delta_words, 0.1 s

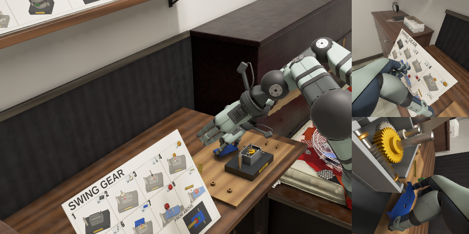R 130 844 1321, -24 90 36, -84 -1 -55, 52, tips 13 -5 104, 12 83 105, 5 36 54, -8 34 50. L 63 540 966, -37 66 65, 73 -23 65, 81, tips 13 10 103, 18 -89 104, 3 -89 105, -11 -90 102. Base. Camera 882, -3 47 88, 100 7 0

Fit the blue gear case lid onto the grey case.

R right 15 up 34 near 14 ccw 5 close 15t500514502i500486502m500501499r500501498 L right 0 B500500500
